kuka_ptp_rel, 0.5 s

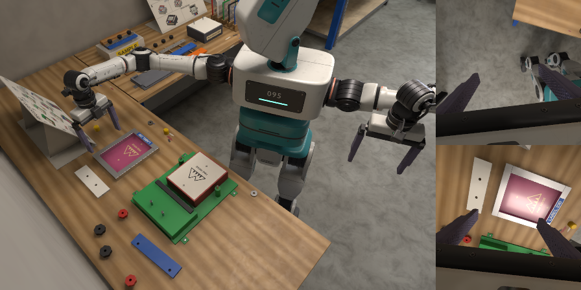R joints 86 85 -68 79 -89 106 -83, 388 -583 172, 3 7 -100, -98 21 -1, 128. L joints 157 78 -117 123 123 -115 49, 280 349 289, 0 0 -100, 0 -100 0, 128. Torso joints 375. Base. Camera 972 124 1026, -61 -25 -75, -35 94 -2

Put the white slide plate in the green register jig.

R: PTP_REL {A1 10.48, A2 -2.76, A3 -11.55, A4 -3.60, A5 -2.94, A6 0.11, A7 6.96}
L: PTP_REL {A1 -0.08, A2 0.04, A3 0.04, A4 0.07, A5 -0.04, A6 0.03, A7 0.03}
